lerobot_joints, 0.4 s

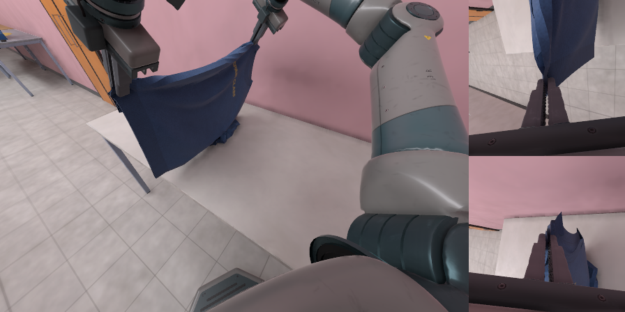R joints 118 45 -99 63 -93 65 -93, 865 -456 1202, 71 -3 -71, -66 -40 -64, 6. L joints 141 12 -102 109 102 -96 30, 543 53 1202, 55 33 -77, -65 -40 -64, 5. Torso joints 617. Base. Head -24 46. Camera 134 -32 1343, 63 -29 -72, -41 -91 0
{"right_j1.pos": 117.7, "right_j2.pos": 45.1, "right_j3.pos": -99.2, "right_j4.pos": 63.1, "right_j5.pos": -93.2, "right_j6.pos": 65.4, "right_j7.pos": -93.5, "right_grip.pos": 5, "left_j1.pos": 140.8, "left_j2.pos": 12.1, "left_j3.pos": -102.2, "left_j4.pos": 109.5, "left_j5.pos": 102.3, "left_j6.pos": -96.3, "left_j7.pos": 29.6, "left_grip.pos": 4, "t1.pos": 616.7, "forward.pos": 0.0, "left.pos": 0.0, "turn_left.pos": 0.0, "pan.pos": -24.1, "tilt.pos": 45.7}

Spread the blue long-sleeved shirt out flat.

{"right_j1.pos": 117.6, "right_j2.pos": 44.9, "right_j3.pos": -99.2, "right_j4.pos": 62.8, "right_j5.pos": -93.2, "right_j6.pos": 65.2, "right_j7.pos": -93.6, "right_grip.pos": 6, "left_j1.pos": 140.6, "left_j2.pos": 12.0, "left_j3.pos": -102.3, "left_j4.pos": 109.4, "left_j5.pos": 102.2, "left_j6.pos": -96.3, "left_j7.pos": 29.5, "left_grip.pos": 0, "t1.pos": 616.7, "forward.pos": -88.6, "left.pos": -55.0, "turn_left.pos": 0.0, "pan.pos": -24.1, "tilt.pos": 45.7}
